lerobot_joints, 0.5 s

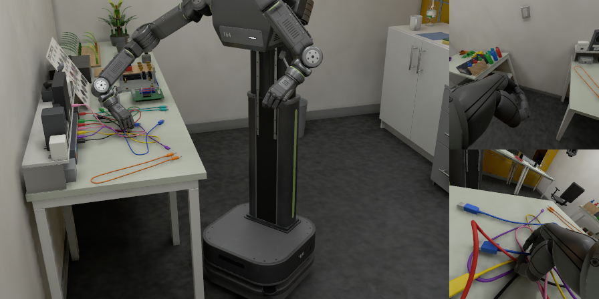R joints 27 58 -53 61 113 -73 -101, 374 -398 16, -20 2 -98, 9 100 0, 5, tips 15 27 90, 15 52 92, 5 37 62, -8 34 56, -18 33 50. L joints 120 -4 136 128 -63 -78 -111, 419 303 261, 4 -50 -87, -100 -9 0, 0, tips 14 -36 90, 16 -46 92, 5 -37 57, -8 -35 51, -18 -34 46. Torso joints 821. Base. Camera 1745 1153 827, -72 -56 -41, -60 80 -3
{"right_j1.pos": 27.2, "right_j2.pos": 58.0, "right_j3.pos": -53.5, "right_j4.pos": 60.9, "right_j5.pos": 112.5, "right_j6.pos": -73.1, "right_j7.pos": -100.7, "right_grip.pos": 6, "right_thumb_x.pos": 15.0, "right_thumb_y.pos": 26.7, "right_thumb_z.pos": 90.3, "right_index_x.pos": 15.1, "right_index_y.pos": 51.5, "right_index_z.pos": 91.8, "right_middle_x.pos": 5.4, "right_middle_y.pos": 36.5, "right_middle_z.pos": 62.4, "right_ring_x.pos": -8.3, "right_ring_y.pos": 33.7, "right_ring_z.pos": 55.5, "right_little_x.pos": -18.0, "right_little_y.pos": 32.8, "right_little_z.pos": 50.3, "left_j1.pos": 119.7, "left_j2.pos": -3.5, "left_j3.pos": 136.1, "left_j4.pos": 127.6, "left_j5.pos": -63.0, "left_j6.pos": -78.3, "left_j7.pos": -111.2, "left_grip.pos": 0, "left_thumb_x.pos": 14.4, "left_thumb_y.pos": -36.4, "left_thumb_z.pos": 89.7, "left_index_x.pos": 16.0, "left_index_y.pos": -45.7, "left_index_z.pos": 91.5, "left_middle_x.pos": 5.5, "left_middle_y.pos": -36.5, "left_middle_z.pos": 57.4, "left_ring_x.pos": -8.4, "left_ring_y.pos": -34.9, "left_ring_z.pos": 51.3, "left_little_x.pos": -18.3, "left_little_y.pos": -33.8, "left_little_z.pos": 46.4, "t1.pos": 821.3, "forward.pos": 0.0, "left.pos": 0.0, "turn_left.pos": 0.0}

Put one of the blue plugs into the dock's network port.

{"right_j1.pos": 27.2, "right_j2.pos": 56.8, "right_j3.pos": -53.5, "right_j4.pos": 59.0, "right_j5.pos": 112.1, "right_j6.pos": -73.1, "right_j7.pos": -101.8, "right_grip.pos": 0, "right_thumb_x.pos": 15.0, "right_thumb_y.pos": 32.7, "right_thumb_z.pos": 90.3, "right_index_x.pos": 16.1, "right_index_y.pos": 46.5, "right_index_z.pos": 91.8, "right_middle_x.pos": 5.4, "right_middle_y.pos": 36.6, "right_middle_z.pos": 62.8, "right_ring_x.pos": -8.5, "right_ring_y.pos": 33.2, "right_ring_z.pos": 55.1, "right_little_x.pos": -18.0, "right_little_y.pos": 32.6, "right_little_z.pos": 50.2, "left_j1.pos": 119.7, "left_j2.pos": -3.5, "left_j3.pos": 136.1, "left_j4.pos": 127.6, "left_j5.pos": -63.0, "left_j6.pos": -78.3, "left_j7.pos": -111.2, "left_grip.pos": 0, "left_thumb_x.pos": 14.6, "left_thumb_y.pos": -38.3, "left_thumb_z.pos": 88.7, "left_index_x.pos": 16.5, "left_index_y.pos": -43.8, "left_index_z.pos": 90.7, "left_middle_x.pos": 5.5, "left_middle_y.pos": -36.5, "left_middle_z.pos": 57.4, "left_ring_x.pos": -8.4, "left_ring_y.pos": -34.9, "left_ring_z.pos": 51.3, "left_little_x.pos": -18.3, "left_little_y.pos": -33.8, "left_little_z.pos": 46.4, "t1.pos": 821.3, "forward.pos": 0.0, "left.pos": 0.0, "turn_left.pos": 0.0}
